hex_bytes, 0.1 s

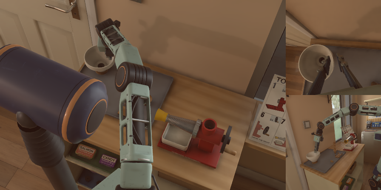R -133 1231 1055, 2 94 34, 100 0 -6, 26. Base. Camera 1346, 0 83 56, 100 0 0

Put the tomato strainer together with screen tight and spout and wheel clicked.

80180080C800800800CF4800800800
